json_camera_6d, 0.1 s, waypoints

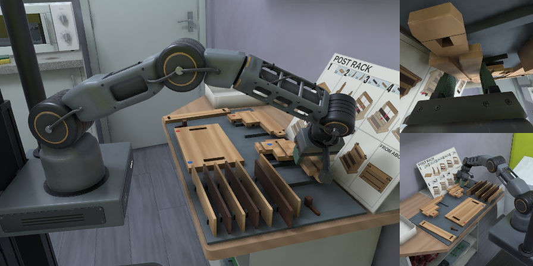R 284 60 817, -3 51 86, -100 6 -7, 49. Base. Camera 457, -2 -91 -42
{"arm": {"position": [0.284, 0.060, 0.817], "rotation": [0.089, 0.857, -0.508, -0.996, 0.063, -0.068], "gripper": 0.049}, "base": [0.000, 0.000, 0.000]}

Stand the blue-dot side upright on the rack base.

{"arm": {"position": [0.263, 0.020, 0.809], "rotation": [0.111, 0.700, -0.706, -0.994, 0.069, -0.087], "gripper": 0.039}, "base": [0.001, 0.000, 0.000]}
